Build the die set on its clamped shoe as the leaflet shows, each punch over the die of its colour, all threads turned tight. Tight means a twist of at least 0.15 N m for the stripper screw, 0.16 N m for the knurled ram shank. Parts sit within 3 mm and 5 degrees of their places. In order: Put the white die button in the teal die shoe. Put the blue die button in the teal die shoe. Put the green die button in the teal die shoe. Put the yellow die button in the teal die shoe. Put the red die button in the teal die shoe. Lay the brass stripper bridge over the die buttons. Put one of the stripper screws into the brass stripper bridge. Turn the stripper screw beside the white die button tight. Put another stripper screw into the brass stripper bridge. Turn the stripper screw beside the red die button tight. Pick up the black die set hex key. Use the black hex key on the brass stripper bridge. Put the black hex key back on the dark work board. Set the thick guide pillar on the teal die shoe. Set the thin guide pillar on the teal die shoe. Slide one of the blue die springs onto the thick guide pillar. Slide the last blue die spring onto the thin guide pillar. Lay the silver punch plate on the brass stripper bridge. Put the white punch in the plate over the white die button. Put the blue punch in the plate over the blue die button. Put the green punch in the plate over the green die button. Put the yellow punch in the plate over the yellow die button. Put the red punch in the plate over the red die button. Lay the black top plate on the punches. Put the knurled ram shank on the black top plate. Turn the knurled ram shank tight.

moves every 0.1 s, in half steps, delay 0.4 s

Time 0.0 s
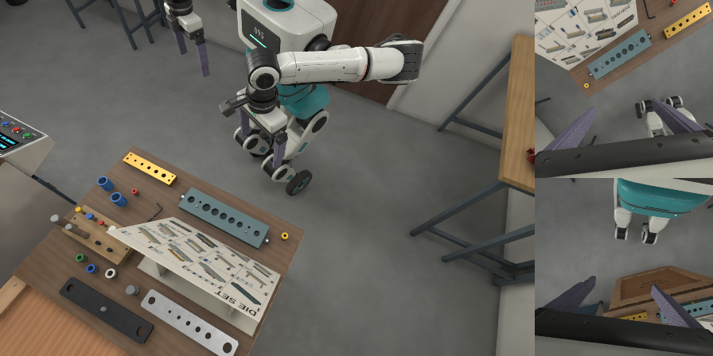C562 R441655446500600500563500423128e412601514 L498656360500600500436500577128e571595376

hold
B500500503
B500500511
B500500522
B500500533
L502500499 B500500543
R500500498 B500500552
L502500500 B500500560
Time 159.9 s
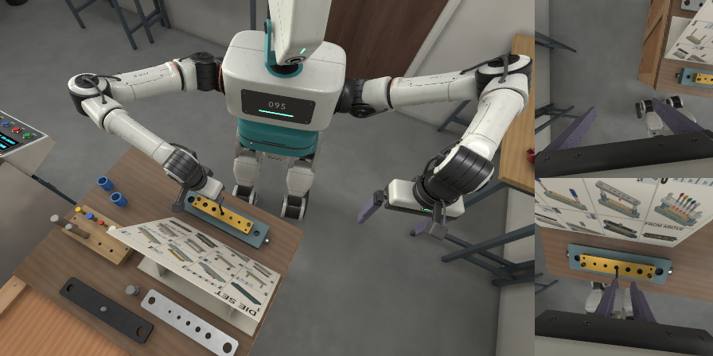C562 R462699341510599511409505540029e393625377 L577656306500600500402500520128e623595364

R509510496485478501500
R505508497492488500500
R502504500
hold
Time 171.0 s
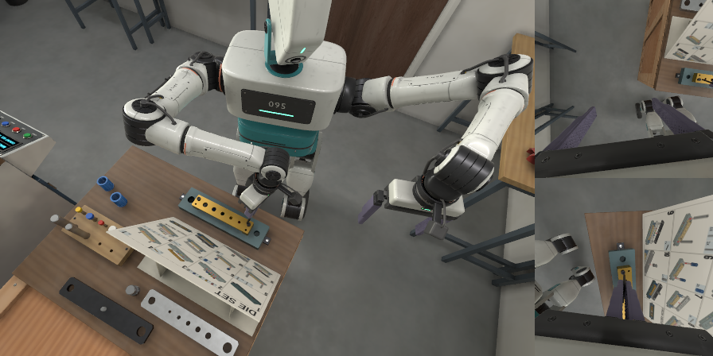C562 R490696327477597492437479425005e434618351 L577656306500600500402500520128e623595364

R500508500
R500510500
hold
R503504503
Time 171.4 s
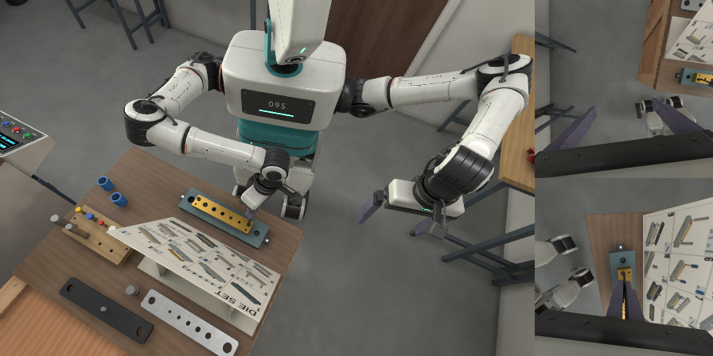C562 R491696327477597492437479425005e434618351 L577656306500600500402500520128e623595364

R505504503
R506504501
R504504501500500498500
R500504500505500489500
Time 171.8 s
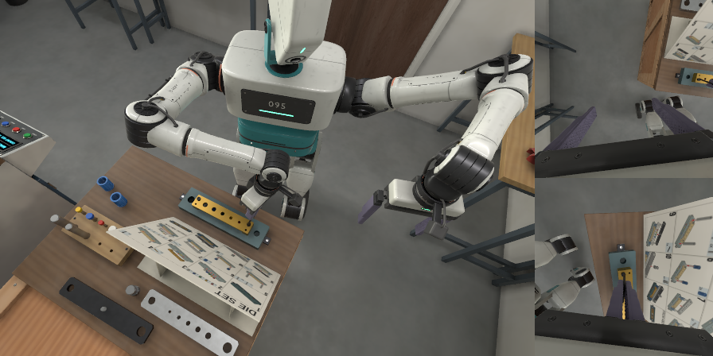C562 R491698327477597492437479425005e434619350 L577656306500600500402500520128e624595364

R495504497507500479500
R491506496508500475500
R491508496508500477500
R495508497506500485500
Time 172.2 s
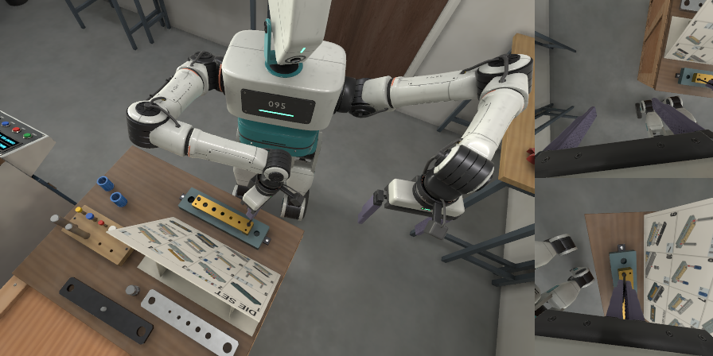C562 R491698327477597492437479425005e435619350 L577656306500600500402500520128e623595364

hold
R502510500
hold
hold
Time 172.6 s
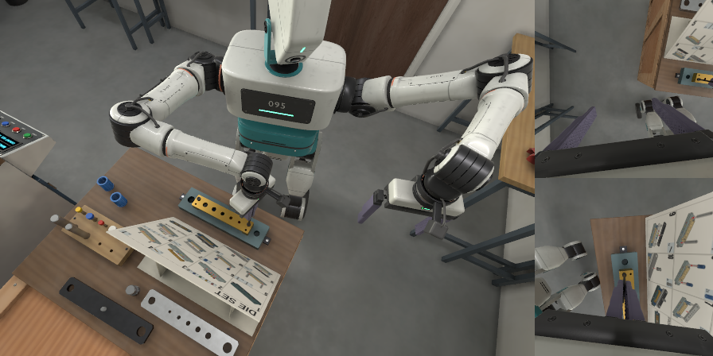C562 R489698327492600497435492424005e425622353 L577656306500600500402500520128e624595364

R502510500500510498500
R504510501500522498500
R504510499500528498500
R504510499500528498500e502496500
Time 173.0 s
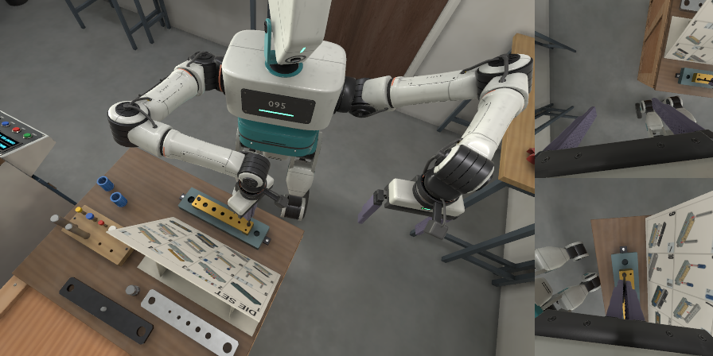C562 R489698327492600497435493425005e423623353 L577656306500600500402500520128e624595364

R502510499501528496500
R502510499501528496500
R504510499500528498500
R504510499500528498500
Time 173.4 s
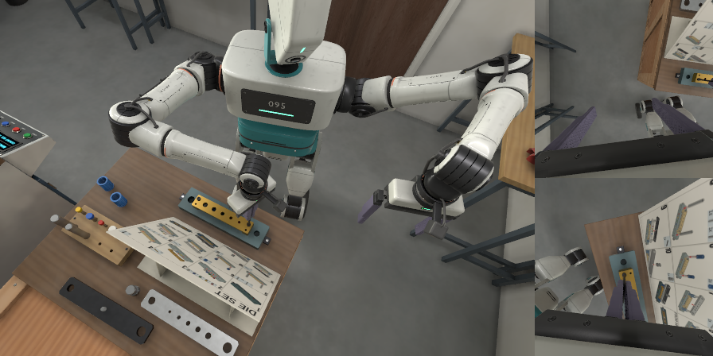C562 R489698327492600498424492436005e424623353 L577656306500600500402500520128e623595364

R504510499500528498500
R502510499500528498500
R502510499500528498500
R502510499500528498500
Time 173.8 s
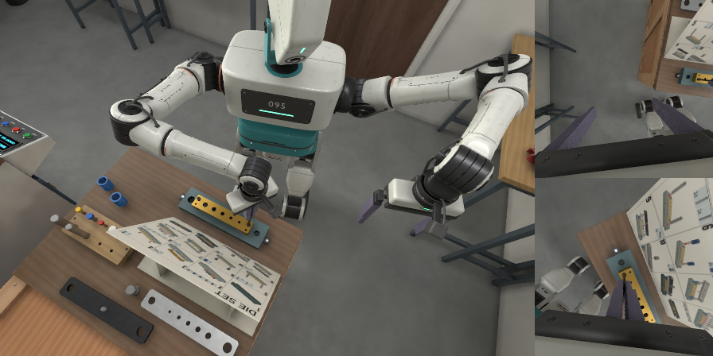C562 R489698326492600500412493453005e425621353 L577656306500600500402500520128e623595364

R502510499499528498500
R502510499499528498500
R502510499500528498500
R503510497500528498500
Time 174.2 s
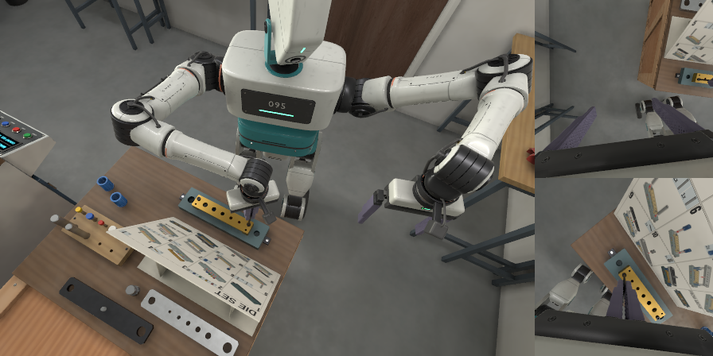C562 R490698326492600502404493472005e426621353 L577656306500600500402500520128e623595364

R502510499500528498500
R502510499499528498500
R502508499499528498500
R503504497500528498500
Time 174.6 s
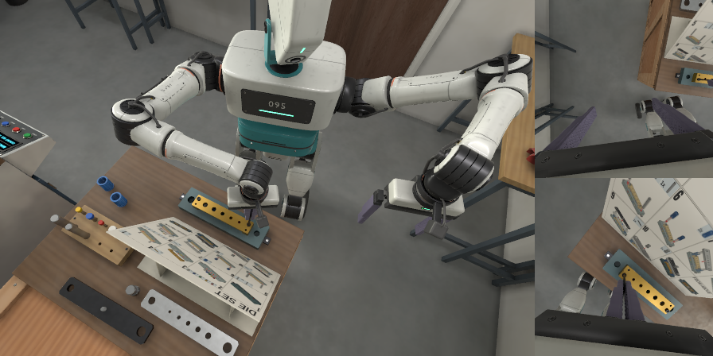C562 R490698326492600503401493493005e426621353 L577656306500600500402500520128e623595364

R503504497500530498500
R503504497500530498500
R503504497499522498500
R500504498500516498500
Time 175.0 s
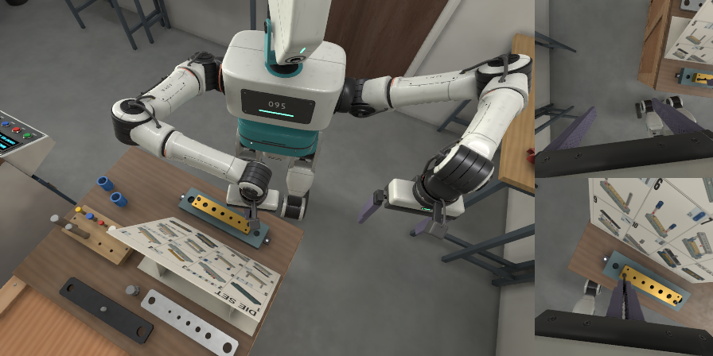C562 R490698326493600504401493513005e426620353 L577656306500600500402500520128e623595364

R500504498500514498500
R500504498500512498500
R502504499500512500500
R500500500500498500500
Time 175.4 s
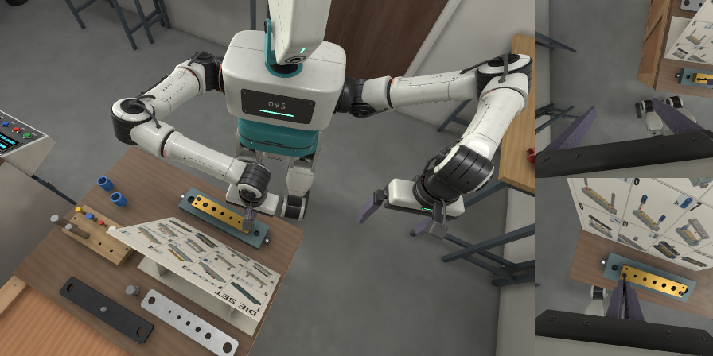C562 R490698326494600505405493529005e426620353 L577656306500600500402500520128e623595364

hold
hold
hold
R500500498500500500500
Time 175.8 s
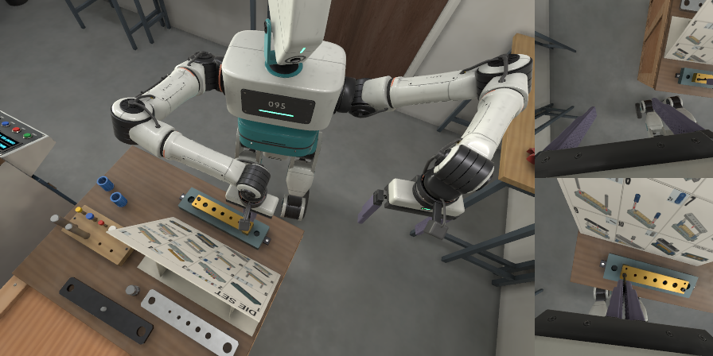C562 R490698326495600505406493535005e426620353 L577656306500600500402500520128e623595364

R500500502497500497500
R497498505490498491500
R495496505490496489500
R498494501496494493500
R500496500500492498500
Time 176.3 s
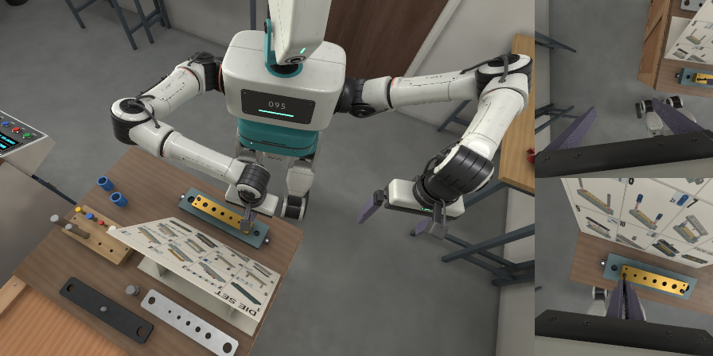C562 R490698326495600506405493532005e426620353 L577656306500600500402500520128e623595364

R500496500501492502500
hold
R500498500500498500500
hold
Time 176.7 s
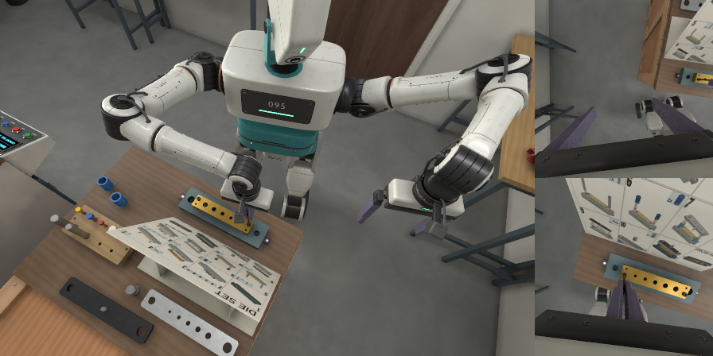C562 R489698326501600500404501530005e420620355 L577656306500600500402500520128e623595364

hold
R500498502
R500494500
R500488500
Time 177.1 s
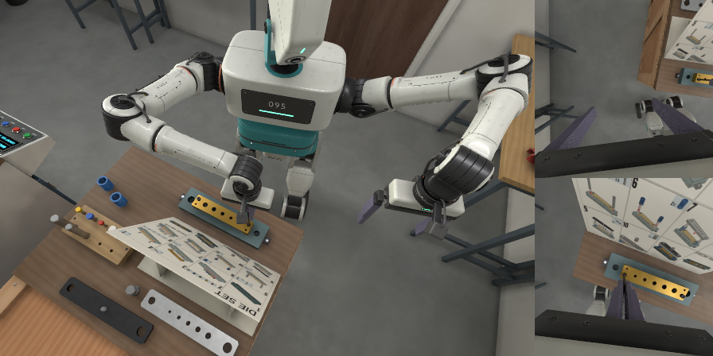C562 R489697326500600500403500526005e421620355 L577656306500600500402500520128e623595364

R498486501
R484484506500494500500
R468484513500488500500
R447490522500480500500
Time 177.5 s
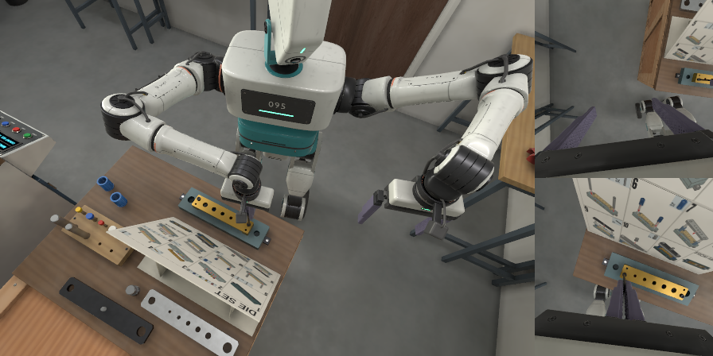C562 R489696326500600500403500526005e421620355 L577656306500600500402500520128e623595364

R431500529500474500500
R426510531500472500500
R430516532502474500500
R447520522501480502500
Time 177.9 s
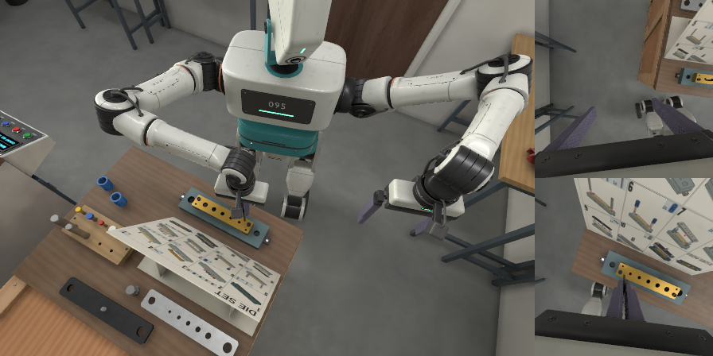C562 R485693329500600500402500519005e417618358 L577656306500600500402500520128e623595364

R468522513501488502500
R486514507
hold
hold
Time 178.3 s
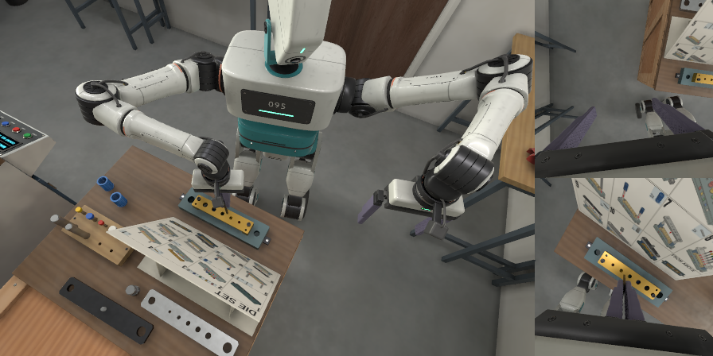C562 R469695335501600500400501499005e403621367 L577656306500600500402500520128e624595364

R502500499
R500502498
R500506500
R498512500
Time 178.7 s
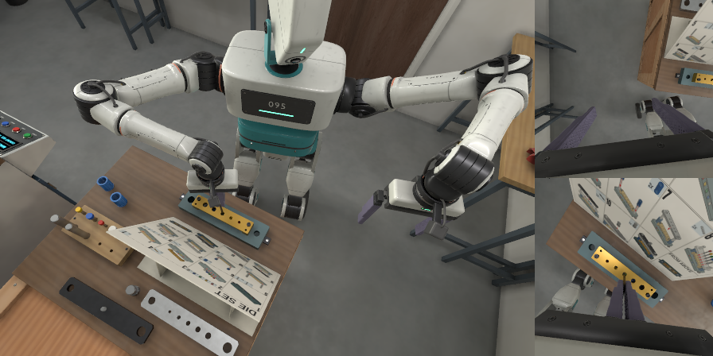C562 R467697336500600500400500496005e400623370 L577656306500600500402500520128e623595364

R498514500
R500512500
hold
R500502500
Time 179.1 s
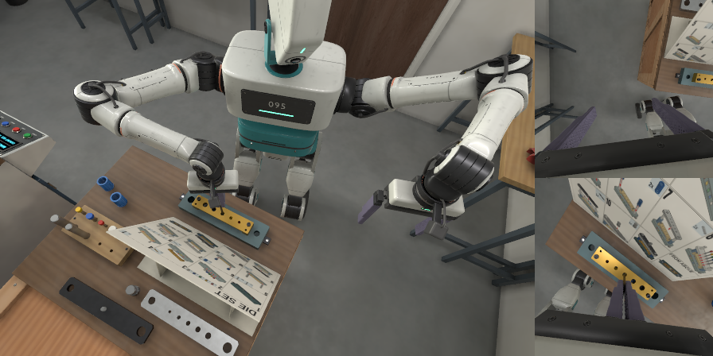C562 R467698336500600500400500496005e400624369 L577656306500600500402500520128e623595364

hold
hold
R500512500496500499500
R501524502492500498500e495504505
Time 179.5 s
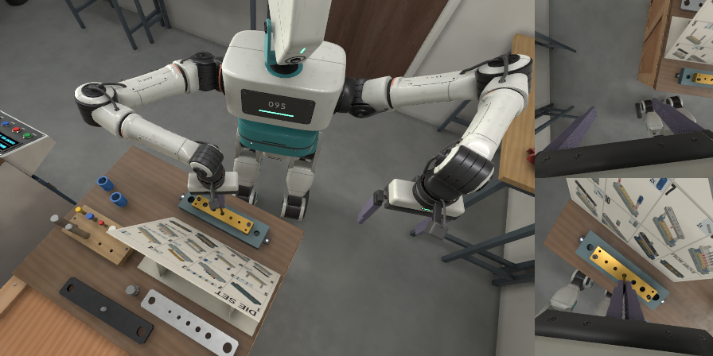C562 R466701336500600500400500496005e400625369 L577656306500600500402500520128e623595364

R501532506490500500500
R501530504488500499500
R499526504488500499500
R499520504488500499500
R499514504490500500500
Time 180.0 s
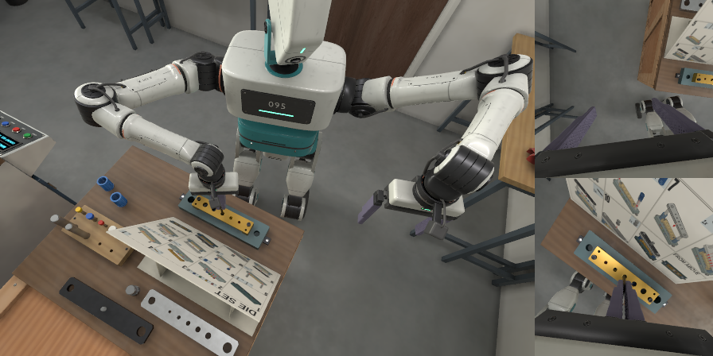C562 R467704337500600497400500496005e399626370 L577656306500600500402500520128e623595364

R500508502494500501515
hold
hold
hold
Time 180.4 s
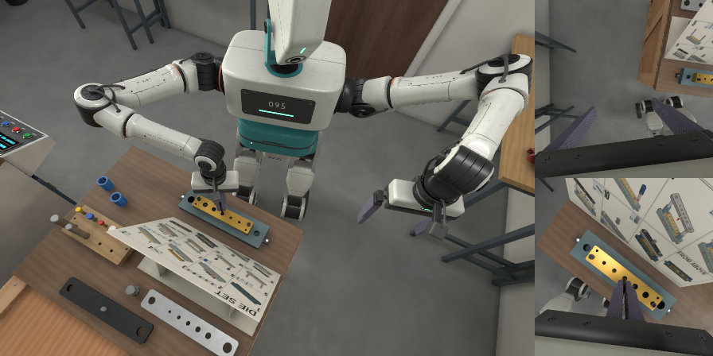C562 R466709338501599487400500496005e397628371 L577656306500600500402500520128e624595364

hold
hold
hold
hold
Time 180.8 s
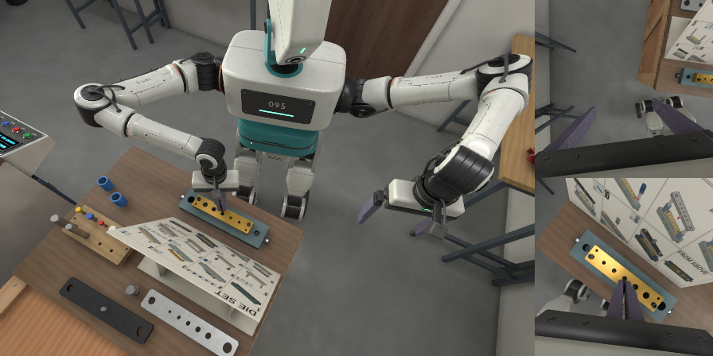C562 R466710338501599486400500496011e396628372 L577656306500600500402500520128e624595364

R501478504
R501456506
R498446508502504499500
R496450509506510499500
R492468506513518499500
R490488506517528496500e501492502
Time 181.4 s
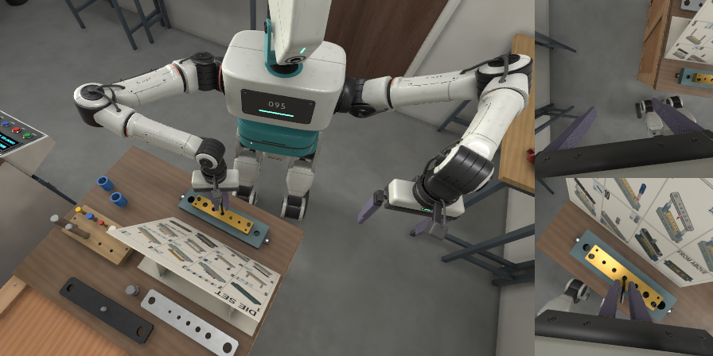C562 R466708338501599486400500496020e396627372 L577656306500600500402500520128e623595364

R486498505525540492500e497500505
R486502505530548489500
R486504505531554483500
R487506503532556479500
